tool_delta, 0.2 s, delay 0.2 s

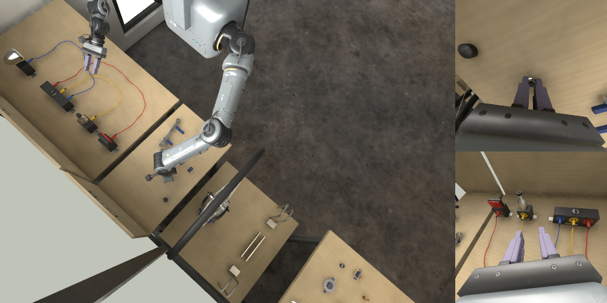R -529 1249 756, -28 58 -77, -94 0 35, 32. L -144 1438 275, 0 100 0, -25 0 97, 14. Base. Camera 1458, 11 95 28, 99 -11 0

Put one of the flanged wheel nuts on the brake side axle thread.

R500500500 L509502420500512500486 B500500500
